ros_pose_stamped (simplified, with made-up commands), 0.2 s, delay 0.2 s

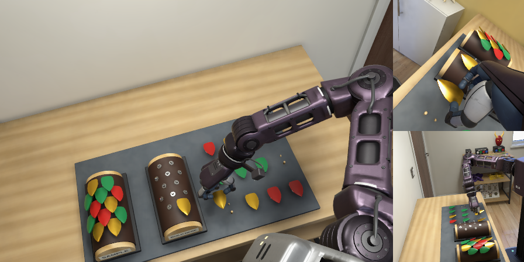R 370 -132 90, -18 2 -98, 43 90 -6, 15, tips 14 19 91, 14 58 91, 5 37 55, -8 34 50, -18 33 45. Base. Camera 70 112 961, 46 -32 -83, -66 -75 -8
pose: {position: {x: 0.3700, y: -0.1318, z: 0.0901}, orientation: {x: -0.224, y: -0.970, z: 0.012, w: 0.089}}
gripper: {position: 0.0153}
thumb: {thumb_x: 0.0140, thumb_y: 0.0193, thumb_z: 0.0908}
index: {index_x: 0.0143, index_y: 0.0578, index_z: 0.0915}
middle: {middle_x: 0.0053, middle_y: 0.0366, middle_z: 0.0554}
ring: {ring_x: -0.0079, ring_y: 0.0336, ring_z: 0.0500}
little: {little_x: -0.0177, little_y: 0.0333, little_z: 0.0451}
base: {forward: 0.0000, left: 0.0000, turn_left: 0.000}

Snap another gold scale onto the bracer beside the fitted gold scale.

pose: {position: {x: 0.4085, y: -0.0611, z: 0.1344}, orientation: {x: -0.234, y: -0.959, z: 0.102, w: 0.122}}
gripper: {position: 0.0008}
thumb: {thumb_x: 0.0138, thumb_y: 0.0225, thumb_z: 0.0893}
index: {index_x: 0.0151, index_y: 0.0528, index_z: 0.0895}
middle: {middle_x: 0.0053, middle_y: 0.0376, middle_z: 0.0542}
ring: {ring_x: -0.0089, ring_y: 0.0346, ring_z: 0.0487}
little: {little_x: -0.0177, little_y: 0.0343, little_z: 0.0438}
base: {forward: 0.0001, left: 0.0002, turn_left: 0.001}
